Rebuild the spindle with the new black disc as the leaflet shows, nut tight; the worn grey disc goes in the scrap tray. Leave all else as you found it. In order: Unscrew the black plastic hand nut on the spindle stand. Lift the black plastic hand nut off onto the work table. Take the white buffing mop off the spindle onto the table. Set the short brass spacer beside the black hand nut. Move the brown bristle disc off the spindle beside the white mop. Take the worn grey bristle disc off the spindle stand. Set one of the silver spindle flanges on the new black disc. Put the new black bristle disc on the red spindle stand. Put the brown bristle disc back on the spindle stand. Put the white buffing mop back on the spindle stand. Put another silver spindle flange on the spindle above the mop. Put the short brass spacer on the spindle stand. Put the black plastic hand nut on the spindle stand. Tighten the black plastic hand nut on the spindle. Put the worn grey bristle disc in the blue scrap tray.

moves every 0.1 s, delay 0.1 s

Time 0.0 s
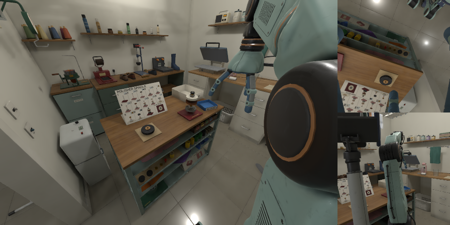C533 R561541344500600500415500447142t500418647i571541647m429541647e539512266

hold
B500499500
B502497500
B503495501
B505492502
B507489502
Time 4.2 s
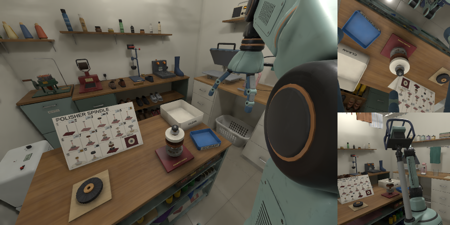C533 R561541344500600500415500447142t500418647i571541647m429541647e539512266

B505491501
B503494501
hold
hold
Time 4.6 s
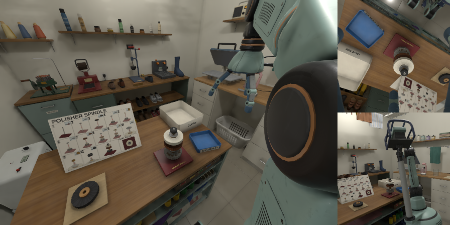C533 R561541344500600500415500447142t500418647i571541647m429541647e539512266

hold
R492506502500514500500t500512500i490494500m510494500
R484513505500529500500
R477517507500539500500t500511499i491495499m509495499
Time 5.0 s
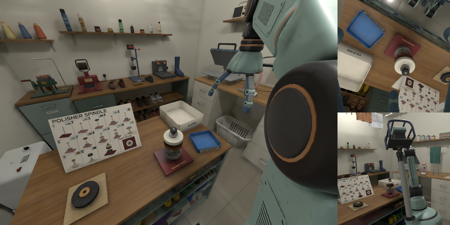C533 R559542344500600500411500454142t500421647i568539647m432539647e539512266

R474520507500545500500t500507499i491495499m509495499
R473521508500548500500t500506500i490495500m510495500
R473520508500548500500t500505500i490494500m510494500
R473520508500548500500t500506500i489494500m511494500
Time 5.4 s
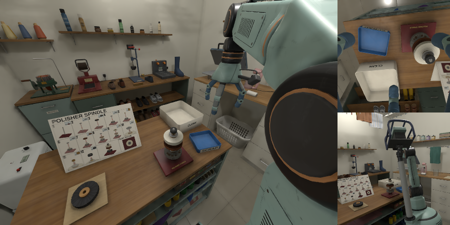C533 R548551347501600500402501517113t500434646i555532646m445532646e539512264

R473521507501549500500t500507500i490494500m510494500
R473521507501548501500t500508500i490494500m510494500
R473520507501548501500t500508500i490494500m510494500
R473521508500549501500t500509500i490494500m510494500
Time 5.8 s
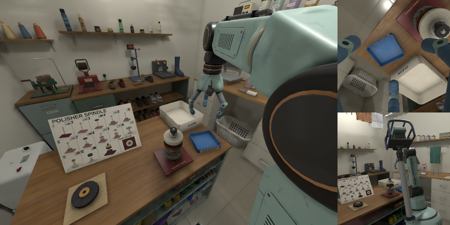C533 R537560351501600500437501578089t500442647i543525647m457525647e539512265

R473521508500548501500t500509500i490494500m510494500
R473521508500548500500t500510500i496498500m504497500
R474520507501548500500t500512500i495498500m504497500
R473521508501548500500t500512500i497498500m503499500
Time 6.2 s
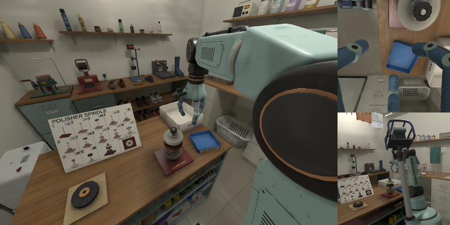C533 R525569354501600499505501600065t500454647i532519647m468518647e539513269

R473521508501548501500t500504499i493495498m508496498
R473520508501548501500t500514496i478487492m522488492
R474520507500547501500t500506499i493496498m506496498
R479517506500539500500t500515497i487493495m513493495
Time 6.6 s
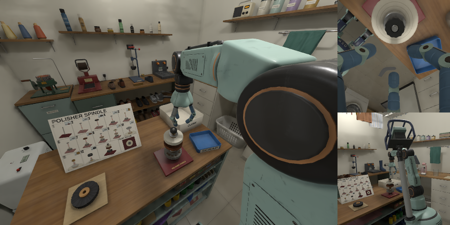C533 R513578357501600500570500571043t500465645i524513645m477514645e537514274

R485511504501528500500t500495502i512507504m488507504
R492505502501515501500i512507504
R498502500500505501500
Rt500497501
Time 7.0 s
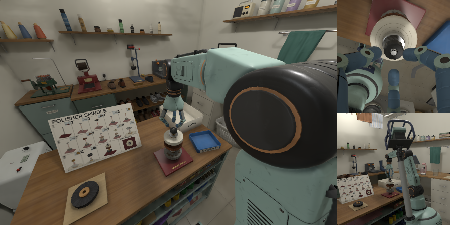C533 R506583359500600500594500535041t500469646i524514645m476514645e535515277

R500500500
hold
hold
R502506499
R503513498
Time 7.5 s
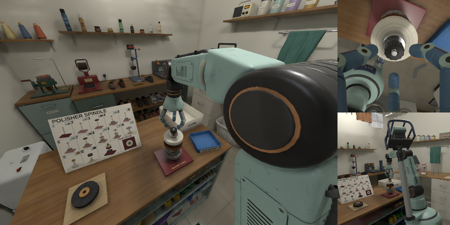C533 R506583359500600500594500534051t500466647i529517647m471517646e535515277

R502517498
R501517499
R500515500
R500511500t500505500i496498500m504498500
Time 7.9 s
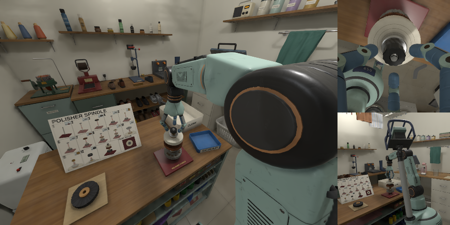C533 R506590359500600500594500534052t500466647i529517647m471517646e535515277

R500505500
R500501500501500500500t500505500i496498500m504498500
Rt500505500i496497500m504498500
Rt500505500i496497500m503498500
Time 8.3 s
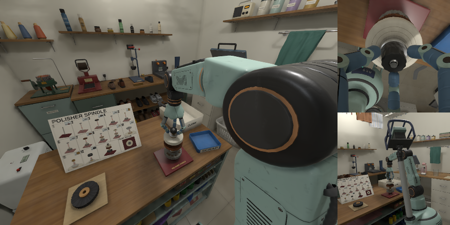C533 R506593359500600500594500534043t500471647i526515647m475515646e535515277

Rt500505500i496498500m503498500
Rt500505500i495498500m504498500
Rt500501500i495498500m503498500
Rt500499500i499500500m501499500
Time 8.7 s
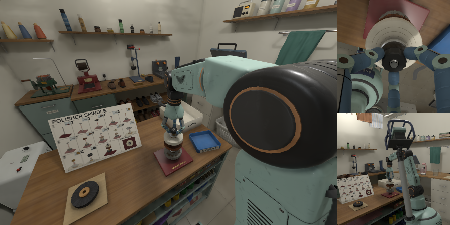C533 R506593359500600500594500534033t500476647i521512647m478513647e535515277

Rt500514494i483490491m516490492
Rt500528485i468481477m532482479
R500500500500496500500t500537476i458476463m541477465
R500500500500477500500i459477464
R501499500500456500500t500534478
